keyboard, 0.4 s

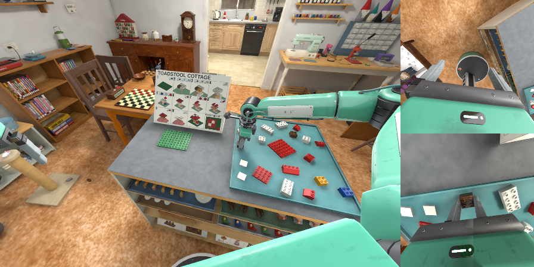R 205 532 500, -1 100 1, 21 -1 98, 31. L -449 297 187, 0 100 -1, 81 0 58, 110. Base. Camera 561, 0 68 73, 100 0 0

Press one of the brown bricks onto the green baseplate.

R> a13 r38 w1 x31
